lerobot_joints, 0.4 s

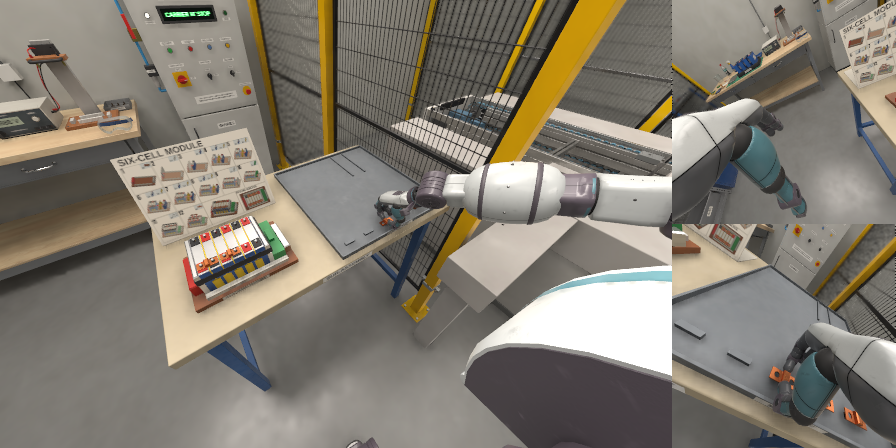R joints 49 83 -54 111 49 -36 41, 606 -487 14, 3 0 -100, 100 8 3, 7, tips 25 37 132, 27 75 135, 9 54 87. L joints 61 119 -41 135 77 -53 57, 456 519 330, 1 0 -100, -94 -34 0, 119, tips 21 14 152, 30 -130 154, 6 -130 154. Torso joints 507. Base. Head -28 46. Camera 168 -38 618, 61 -33 -72, -47 -88 0
{"right_j1.pos": 49.0, "right_j2.pos": 83.4, "right_j3.pos": -54.2, "right_j4.pos": 111.5, "right_j5.pos": 49.1, "right_j6.pos": -36.4, "right_j7.pos": 40.7, "right_grip.pos": 6, "right_thumb_x.pos": 24.6, "right_thumb_y.pos": 37.0, "right_thumb_z.pos": 132.4, "right_index_x.pos": 26.7, "right_index_y.pos": 74.9, "right_index_z.pos": 134.7, "right_middle_x.pos": 8.7, "right_middle_y.pos": 54.4, "right_middle_z.pos": 86.9, "left_j1.pos": 60.6, "left_j2.pos": 119.5, "left_j3.pos": -41.3, "left_j4.pos": 134.9, "left_j5.pos": 77.2, "left_j6.pos": -52.8, "left_j7.pos": 57.1, "left_grip.pos": 100, "left_thumb_x.pos": 21.4, "left_thumb_y.pos": 13.5, "left_thumb_z.pos": 151.9, "left_index_x.pos": 29.9, "left_index_y.pos": -129.6, "left_index_z.pos": 153.6, "left_middle_x.pos": 5.8, "left_middle_y.pos": -130.1, "left_middle_z.pos": 154.5, "t1.pos": 507.0, "forward.pos": 0.0, "left.pos": 0.0, "turn_left.pos": 0.0, "pan.pos": -28.0, "tilt.pos": 45.9}

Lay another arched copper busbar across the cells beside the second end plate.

{"right_j1.pos": 55.1, "right_j2.pos": 82.0, "right_j3.pos": -56.2, "right_j4.pos": 117.1, "right_j5.pos": 47.2, "right_j6.pos": -44.1, "right_j7.pos": 45.1, "right_grip.pos": 0, "right_thumb_x.pos": 24.9, "right_thumb_y.pos": 41.9, "right_thumb_z.pos": 131.1, "right_index_x.pos": 27.5, "right_index_y.pos": 70.5, "right_index_z.pos": 132.6, "right_middle_x.pos": 8.7, "right_middle_y.pos": 54.4, "right_middle_z.pos": 80.9, "left_j1.pos": 60.7, "left_j2.pos": 119.5, "left_j3.pos": -41.2, "left_j4.pos": 134.9, "left_j5.pos": 77.4, "left_j6.pos": -52.7, "left_j7.pos": 56.9, "left_grip.pos": 100, "left_thumb_x.pos": 21.3, "left_thumb_y.pos": 13.5, "left_thumb_z.pos": 151.9, "left_index_x.pos": 30.0, "left_index_y.pos": -129.5, "left_index_z.pos": 153.6, "left_middle_x.pos": 5.8, "left_middle_y.pos": -130.1, "left_middle_z.pos": 154.5, "t1.pos": 506.1, "forward.pos": 0.1, "left.pos": 0.1, "turn_left.pos": 0.0, "pan.pos": -27.9, "tilt.pos": 45.9}
